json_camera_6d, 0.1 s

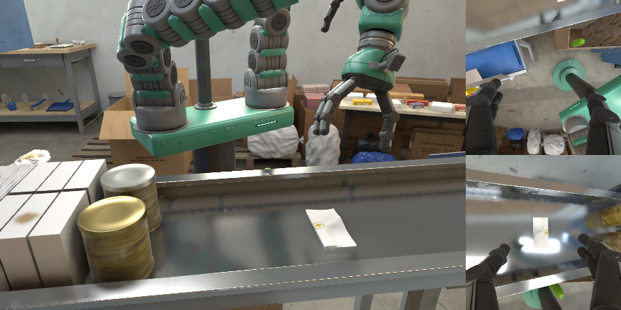R 214 -35 587, -23 97 1, -95 -23 -20, 109, tips 0 -63 146, 12 63 147, -12 63 147. L 294 -304 782, 2 92 40, -98 -5 17, 126, tips 0 75 145, 12 -74 147, -12 -74 147. Camera 374, -2 -92 -40
{"right": {"position": [0.214, -0.035, 0.587], "rotation": [0.188, 0.054, -0.981, -0.954, -0.226, -0.195], "gripper": 0.109, "thumb": [0.000, -0.063, 0.146], "index": [0.012, 0.063, 0.147], "middle": [-0.012, 0.063, 0.147]}, "left": {"position": [0.294, -0.304, 0.782], "rotation": [-0.178, 0.395, -0.901, -0.984, -0.053, 0.171], "gripper": 0.126, "thumb": [0.000, 0.075, 0.145], "index": [0.012, -0.074, 0.147], "middle": [-0.012, -0.074, 0.147]}}

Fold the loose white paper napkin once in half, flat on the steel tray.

{"right": {"position": [0.214, -0.038, 0.586], "rotation": [0.184, 0.062, -0.981, -0.957, -0.215, -0.193], "gripper": 0.126, "thumb": [0.000, -0.075, 0.146], "index": [0.012, 0.073, 0.147], "middle": [-0.012, 0.074, 0.147]}, "left": {"position": [0.294, -0.304, 0.782], "rotation": [-0.178, 0.395, -0.901, -0.984, -0.052, 0.171], "gripper": 0.126, "thumb": [0.000, 0.075, 0.145], "index": [0.012, -0.074, 0.147], "middle": [-0.012, -0.074, 0.147]}}
